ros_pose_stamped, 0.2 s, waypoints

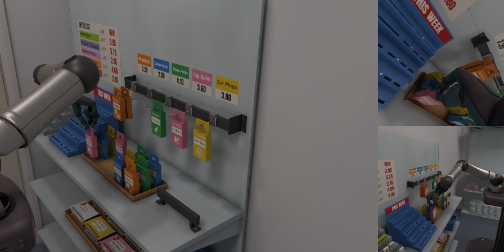R 500 424 144, 2 -26 -97, 100 -4 4, 0, tips 15 39 125, 24 53 126, 7 53 126, -10 40 65, -21 39 59. Base. Camera -1 -759 642, 60 71 -37, 77 -64 1
pose: {position: {x: 0.4999, y: 0.4238, z: 0.1439}, orientation: {x: 0.717, y: 0.684, z: -0.082, w: 0.104}}
gripper: {position: 0.0000}
thumb: {thumb_x: 0.0147, thumb_y: 0.0390, thumb_z: 0.1247}
index: {index_x: 0.0236, index_y: 0.0529, index_z: 0.1259}
middle: {middle_x: 0.0065, middle_y: 0.0532, middle_z: 0.1258}
ring: {ring_x: -0.0101, ring_y: 0.0400, ring_z: 0.0652}
little: {little_x: -0.0214, little_y: 0.0391, little_z: 0.0590}
base: {forward: 0.0000, left: 0.0000, turn_left: 0.000}

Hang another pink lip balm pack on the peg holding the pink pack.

pose: {position: {x: 0.5008, y: 0.4189, z: 0.1959}, orientation: {x: 0.718, y: 0.684, z: -0.082, w: 0.104}}
thumb: {thumb_x: 0.0167, thumb_y: 0.0510, thumb_z: 0.1208}
index: {index_x: 0.0229, index_y: 0.0484, index_z: 0.1232}
middle: {middle_x: 0.0056, middle_y: 0.0471, middle_z: 0.1225}
ring: {ring_x: -0.0101, ring_y: 0.0400, ring_z: 0.0622}
little: {little_x: -0.0204, little_y: 0.0391, little_z: 0.0560}
